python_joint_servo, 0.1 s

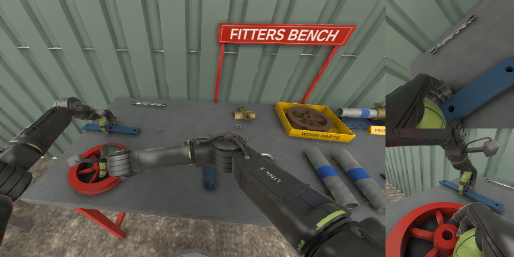R joints 74 -12 -95 76 -154 52 -73, 461 301 24, 3 56 -83, 97 19 16, 44, tips 15 6 124, 15 87 126, 6 43 74, -10 40 66, -21 39 59. L joints 72 36 -61 46 75 -56 -12, 690 340 15, 0 -1 -100, -96 26 -1, 38, tips 14 -21 124, 21 -74 125, 4 -75 125, -13 -75 122, -28 -71 109. Torso joints 379. Base. Head -7 42. Camera 107 -6 495, 74 -9 -67, -12 -99 0
right.servo_j([1.297, -0.210, -1.654, 1.333, -2.691, 0.914, -1.272])
right.gripper.move(0.044)
right.move_thumb(0.015, 0.006, 0.124)
right.move_index(0.015, 0.087, 0.126)
right.move_middle(0.006, 0.043, 0.074)
right.move_ring(-0.010, 0.040, 0.066)
right.move_little(-0.021, 0.039, 0.059)
left.servo_j([1.261, 0.634, -1.068, 0.807, 1.303, -0.974, -0.202])
left.gripper.move(0.038)
left.move_thumb(0.014, -0.021, 0.124)
left.move_index(0.021, -0.074, 0.125)
left.move_middle(0.004, -0.075, 0.125)
left.move_ring(-0.013, -0.075, 0.122)
left.move_little(-0.028, -0.071, 0.109)
torso.move(0.379)
base.move(0.000, 0.000, 0.000)
head.move(-0.123, 0.730)

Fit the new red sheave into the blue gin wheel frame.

right.servo_j([1.297, -0.208, -1.654, 1.338, -2.696, 0.918, -1.267])
right.move_thumb(0.015, 0.006, 0.125)
right.move_middle(0.006, 0.044, 0.074)
left.servo_j([1.260, 0.636, -1.068, 0.811, 1.300, -0.970, -0.200])
left.gripper.move(0.023)
left.move_thumb(0.015, -0.055, 0.113)
left.move_index(0.021, -0.058, 0.122)
left.move_middle(0.004, -0.062, 0.123)
left.move_ring(-0.012, -0.068, 0.120)
